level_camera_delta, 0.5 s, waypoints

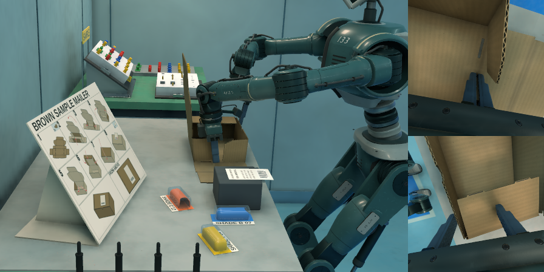R 106 511 1849, -20 98 -2, -98 -20 -9, 73. L 60 582 1642, 15 99 2, 9 0 -100, 2. Base. Camera 1398, 1 30 95, 100 -4 0

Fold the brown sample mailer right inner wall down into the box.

R500522513503489485526 L502515498501500498498 B500500500
